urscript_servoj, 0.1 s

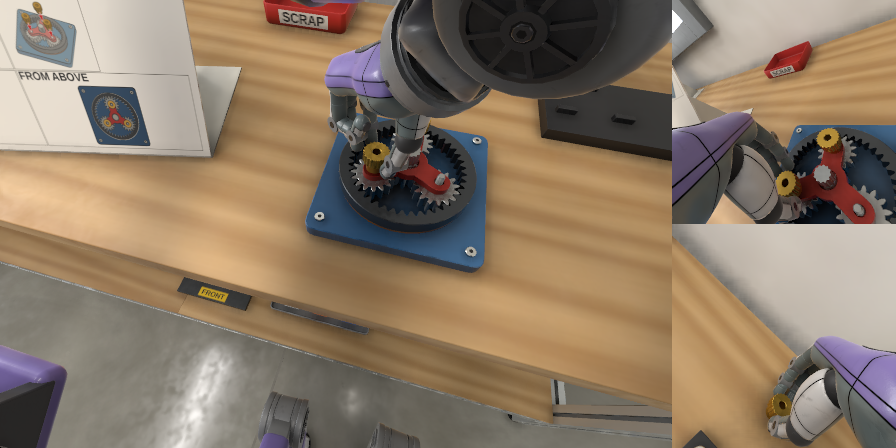R joints 132 31 -102 53 94 -50 10, 748 -214 23, 0 0 -100, 97 24 0, 20, tips 15 29 124, 23 65 125, 6 64 125, -10 42 56. L joints 151 17 -100 126 90 -105 148, 413 37 69, 0 -1 -100, -73 -69 1, 30, tips 15 -24 124, 24 -69 126, 6 -70 125, -10 -40 66. Torso joints 278. Base. Head 15 60. Camera 189 17 303, 49 13 -86, 26 -96 0
servoj([2.3084, 0.5422, -1.7852, 0.9260, 1.6402, -0.8723, 0.1667]) # right
rq_move(202) # right
set_thumb([0.015, 0.029, 0.124]) # right
set_index([0.023, 0.065, 0.125]) # right
set_middle([0.006, 0.064, 0.125]) # right
set_ring([-0.010, 0.042, 0.056]) # right
servoj([2.6424, 0.2939, -1.7460, 2.2006, 1.5689, -1.8382, 2.5813]) # left
rq_move(175) # left
set_thumb([0.015, -0.024, 0.124]) # left
set_index([0.024, -0.069, 0.126]) # left
set_middle([0.006, -0.070, 0.125]) # left
set_ring([-0.010, -0.040, 0.066]) # left
set_torso([0.278])
set_base([0.000, 0.000, 0.0000])
set_head([0.2674, 1.0435])

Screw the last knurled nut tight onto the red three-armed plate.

rq_move(242) # right
set_thumb([0.016, 0.039, 0.121]) # right
set_index([0.023, 0.059, 0.123]) # right
set_middle([0.006, 0.059, 0.123]) # right
servoj([2.6887, 0.1833, -1.8293, 1.9980, 1.8332, -1.8721, 2.9218]) # left
rq_move(176) # left
set_index([0.024, -0.067, 0.125]) # left
set_middle([0.006, -0.069, 0.125]) # left
set_base([0.000, 0.000, 0.0001])
